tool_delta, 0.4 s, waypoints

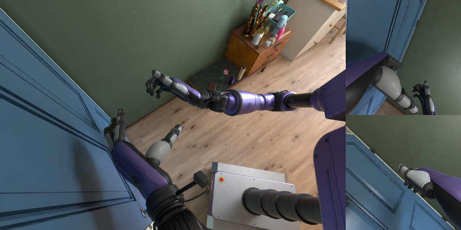R -141 721 396, -89 2 -46, -45 -16 88, 0, tips 113 167 139, 40 141 184, 9 147 194, -23 137 185, -56 120 159. L -107 529 208, 12 51 85, 97 13 -21, 168, tips 26 19 216, 37 -182 218, 7 -183 219, -22 -184 213, -49 -181 180. Camera 1867, -5 91 41, 100 5 0

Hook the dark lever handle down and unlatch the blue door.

R481387613532512475500t500500500i500500500m500500500r500500500l500501499 L500500500500500500500t500500500i500500500m500500500r500500500l500500500
